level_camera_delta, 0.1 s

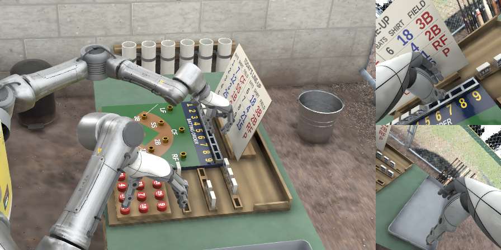R -37 850 923, 0 100 0, 98 0 18, 104, tips 9 -10 133, 25 112 135, 7 113 135, -11 113 131. L 157 1081 1530, 1 100 0, -98 1 -19, 22, tips 15 -31 134, 25 -69 135, 7 -70 135, -11 -43 71. Base. Camera 2039, 3 57 82, 100 -5 0

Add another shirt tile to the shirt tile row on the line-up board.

R500500500500500500500 L511503451500500500501t500500500i500500500m500500500r500500500 B500500500
